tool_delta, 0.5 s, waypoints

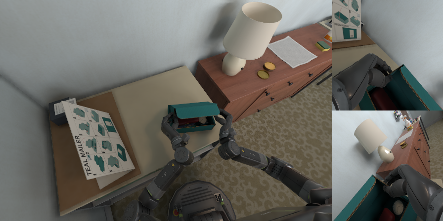R 285 693 398, -53 23 82, 84 0 55, 1, tips 14 39 124, 22 56 126, 4 55 126, -13 63 121, -27 50 109. L 60 693 366, 29 24 93, 95 0 -30, 0, tips 15 -39 123, 22 -54 126, 3 -54 125, -12 -57 121, -27 -50 110. Base. Camera 1629, 3 87 50, 100 -4 0

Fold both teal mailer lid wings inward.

R500500499502499500509t500494500i501506500m500506500r500506500l500506500 L501500500499499500499t501488495i498513494m501504499r500501500l500500500 B500500500
